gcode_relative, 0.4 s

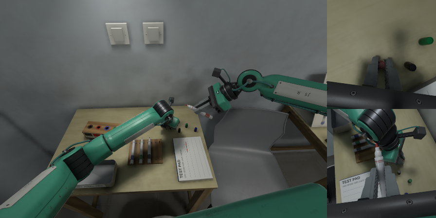R 509 -235 989, 18 68 -71, 96 -26 0, 13. L 604 -153 773, 27 -25 -93, -67 -74 1, 13. Base. Head -11 46. Camera 134 -19 1416, 68 -14 -72, -20 -98 0

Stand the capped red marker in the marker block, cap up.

T1 G91 G1 X0.0 Y0.0 Z0.0 A0.0 B0.0 C0.0 S0.3
T2 G91 G1 X-9.3 Y3.0 Z59.7 A-6.6 B1.8 C-0.1 S0.0
